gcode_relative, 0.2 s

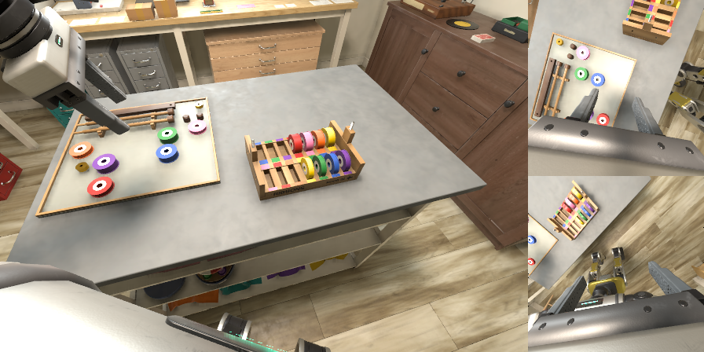R 302 -160 474, 0 0 -100, 0 -100 0, 110. L 336 327 218, 31 -14 -94, -79 -58 -17, 61. Base. Head 16 52. Camera 112 20 428, 59 17 -79, 27 -96 0

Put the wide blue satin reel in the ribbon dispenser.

T2 G91 G1 X-0.2 Y0.6 Z0.1
M100 (base) 0.0 0.0 3.8
